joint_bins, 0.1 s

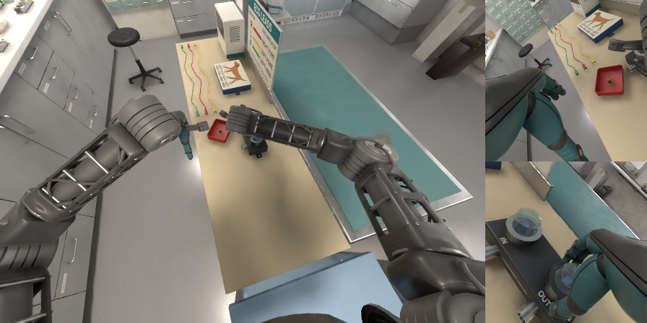R joints 69 29 -76 89 38 -110 115, 595 -188 63, 0 1 -100, 43 -90 0, 61, tips 15 8 124, 24 84 125, 6 84 125, -10 43 56. L joints 75 30 -65 109 47 -97 66, 548 63 213, 0 0 -100, -100 0 0, 96, tips 15 12 123, 21 -106 124, 4 -106 125, -13 -107 122. Torso joints 339. Camera 221 -18 624, 44 -13 -89, -29 -96 0

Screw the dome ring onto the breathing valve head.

128 141 126 141 126 153 96 168 128 128 128 128 128 128 128 128 128 128 127 131 128 129 128 128 128 128 127 255 128 128 128 128 128 128 128 128 128 128 128 128 128
